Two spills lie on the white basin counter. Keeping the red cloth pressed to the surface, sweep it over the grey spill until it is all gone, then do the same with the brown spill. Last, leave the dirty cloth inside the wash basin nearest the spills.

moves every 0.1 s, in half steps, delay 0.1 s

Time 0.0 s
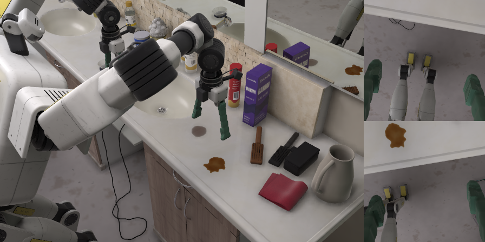C539 R514701488500600500561500421124e476609426 L431701565500600500561500421124e375607611

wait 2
R503500497
R508498494501502498500
R511496489503502497500
R515494483503504497500
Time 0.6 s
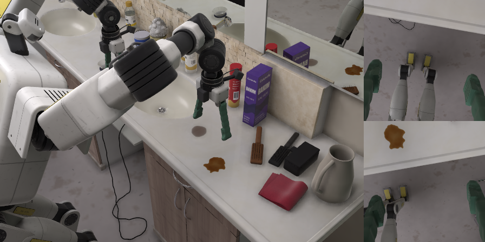C539 R515701487501600501560500420124e476609426 L431701565500600500561500421124e375607611

R520494479504504495500
R523492475504504495500e488498476
R527492470504506493500e486496475
R530490467504508493500e486502469
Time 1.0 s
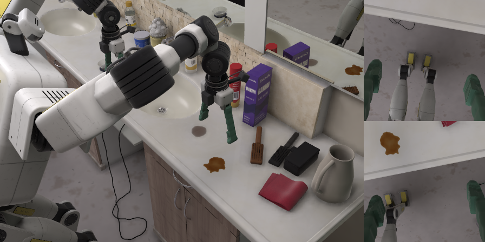C539 R520699482505600503558500418124e474609421 L431701564500600500561500421124e375607611

R532492461507508491500e487508463
R535494456507508491500e485508458
R536492452507508491500e485510458
R537496448507510490500e483514456
